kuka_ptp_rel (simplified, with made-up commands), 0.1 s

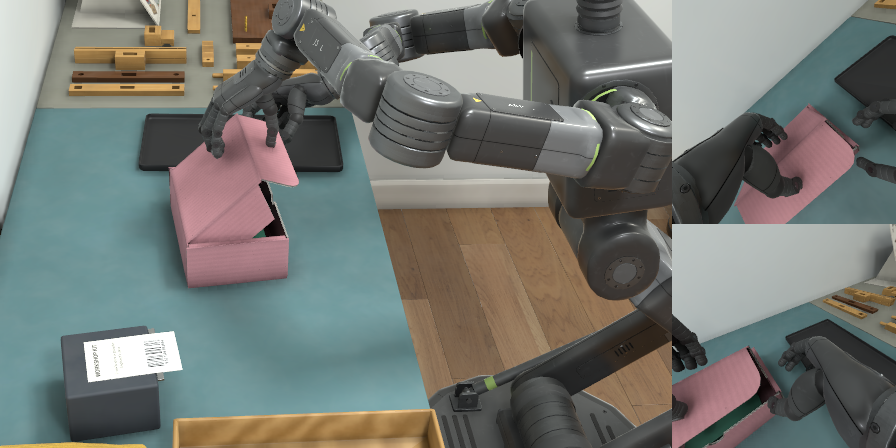R joints 64 46 -61 130 19 -86 127, 529 -129 893, 49 53 -69, 74 -67 1, 48, tips 15 14 124, 24 77 125, 7 77 125, -10 42 64, -22 40 59. L joints 113 14 -93 87 74 -80 72, 562 -17 947, -10 1 -99, -99 5 10, 62, tips 16 -7 124, 21 -84 126, 4 -85 125, -13 -86 122, -28 -88 109. Torso joints 193. Base. Camera 611 1386 1722, -12 -83 -55, -99 10 5

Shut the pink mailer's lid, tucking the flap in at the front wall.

R: PTP_REL {A1 0.73, A2 2.48, A3 0.61, A4 -1.20, A5 4.26, A6 4.11, A7 -4.88}
R: SET_thumb({thumb_x 0.1, thumb_y -1.5, thumb_z -0.2})
R: SET_index({index_x 0.0, index_y 1.5, index_z 0.0})
R: SET_middle({middle_x 0.0, middle_y 2.2, middle_z 0.1})
L: GRIP(61.8)
